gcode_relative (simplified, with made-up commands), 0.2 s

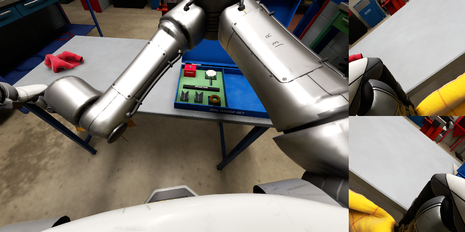R 434 143 877, 0 0 -100, 97 -25 0, 0, tips 17 41 136, 18 55 136, 7 49 68, -11 47 60. L 494 380 876, 0 0 -100, -97 25 0, 0, tips 17 -44 136, 18 -58 136, 7 -48 68, -11 -47 60. Base. Head -8 54. Camera 127 -7 1272, 58 -8 -81, -14 -99 0

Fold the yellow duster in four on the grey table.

T2 G91 G1 X0.5 Y0.5 Z-0.1
